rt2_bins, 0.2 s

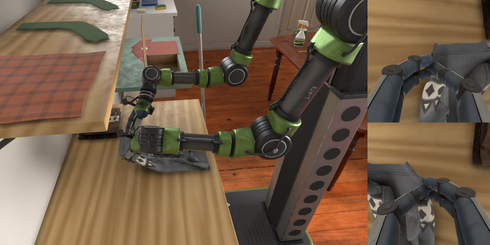R 635 -72 98, 50 22 -84, 19 -97 -15, 0, tips 0 -8 145, 12 3 146, -12 5 147. L 637 64 97, 50 -23 -83, -17 -97 16, 0, tips 0 9 145, 12 -2 146, -12 -3 146. Base. Camera 503 767 784, -8 -78 -61, -99 11 -1

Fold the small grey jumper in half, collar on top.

0 117 127 139 127 102 128 255 128 128 128 128 128 128 128 128 128 118 128 138 127 102 128 255 128 128 128 128 128 128 128 128 128 128 128 128
